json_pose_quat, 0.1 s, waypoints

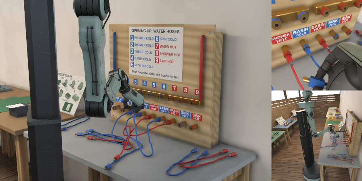R 355 441 191, -6 52 -85, 94 -26 -22, 3, tips 20 39 128, 25 69 130, 8 54 76, -14 52 67. Base. Camera -115 -1353 683, 26 95 -20, 96 -26 -1
{"arm": {"position": [0.355, 0.441, 0.191], "rotation": [0.236, -0.783, -0.561, -0.132], "gripper": 0.003, "thumb": [0.020, 0.039, 0.128], "index": [0.025, 0.069, 0.130], "middle": [0.008, 0.054, 0.076], "ring": [-0.014, 0.052, 0.067]}, "base": [0.000, 0.000, 0.000]}

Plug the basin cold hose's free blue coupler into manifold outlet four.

{"arm": {"position": [0.362, 0.481, 0.203], "rotation": [0.224, -0.848, -0.455, -0.156], "gripper": 0.000, "thumb": [0.026, 0.063, 0.116], "index": [0.029, 0.047, 0.116], "ring": [-0.014, 0.051, 0.068]}, "base": [0.000, 0.000, 0.001]}
